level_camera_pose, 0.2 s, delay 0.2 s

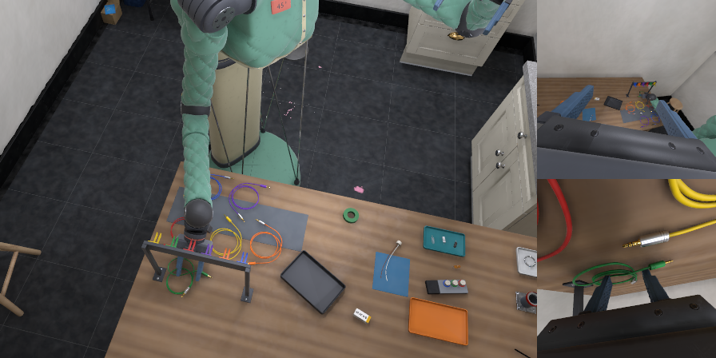R -193 1342 421, -16 70 -69, 98 1 -22, 53. L 459 623 787, -53 40 -74, -82 -4 57, 110. Camera 1358, 4 87 50, 100 -4 0
R452836355484570431598501478053 L615656447447540426418496557110

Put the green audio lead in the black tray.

R452836355484571431598501478017
